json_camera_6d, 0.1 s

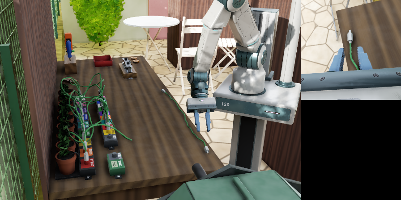R 206 110 1360, 5 93 -37, -100 3 -5, 29. Base. Camera 699, 0 -92 -39
{"arm": {"position": [0.206, 0.110, 1.360], "rotation": [0.034, -0.370, -0.928, -0.998, 0.032, -0.050], "gripper": 0.029}, "base": [0.000, 0.000, 0.000]}

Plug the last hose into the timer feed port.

{"arm": {"position": [0.208, 0.128, 1.341], "rotation": [0.031, -0.370, -0.929, -0.999, 0.019, -0.041], "gripper": 0.029}, "base": [0.000, 0.000, 0.000]}
